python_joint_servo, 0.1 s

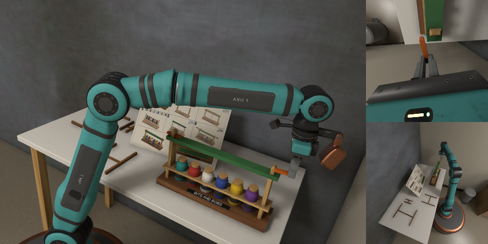R joints 63 12 77 0 90 15, 384 -644 240, -1 -1 -100, 98 21 -1, 9. Camera -428 -718 735, 78 45 -44, 54 -84 10
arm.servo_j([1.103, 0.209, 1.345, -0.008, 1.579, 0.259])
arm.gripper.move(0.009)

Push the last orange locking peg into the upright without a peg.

arm.servo_j([1.095, 0.264, 1.301, -0.009, 1.571, 0.408])
arm.gripper.move(0.000)
